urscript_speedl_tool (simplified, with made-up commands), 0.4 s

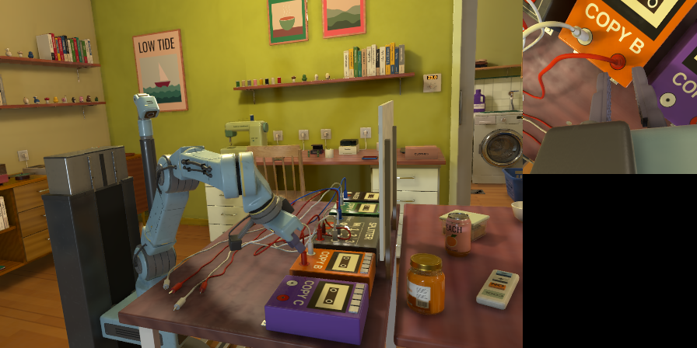R 46 295 764, 51 83 24, 43 0 -90, 23. Base. Camera 392, -1 19 98, 100 7 0

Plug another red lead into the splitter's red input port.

speedl(in_tool([0.011, -0.015, -0.137, -0.06, -0.46, -0.38]), a=5)
rq_move(173)
set_base([0.000, 0.000, 0.000])
